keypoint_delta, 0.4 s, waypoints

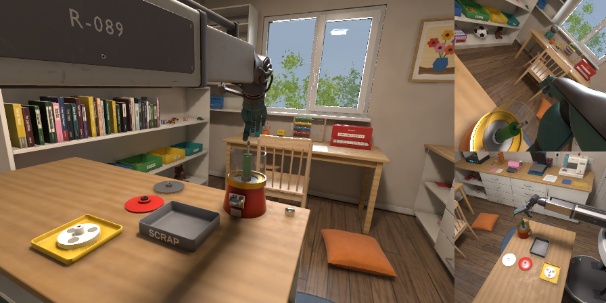R 71 130 741, 0 100 1, 17 -1 99, 93, tips 15 -35 107, 21 128 102, 4 128 108, -12 128 104, -31 120 82. Base. Camera 380, 1 24 97, 100 -4 0

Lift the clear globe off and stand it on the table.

R500553501501500499501500499t500511509i500488509m500490508r500490508l502493508 B500500500
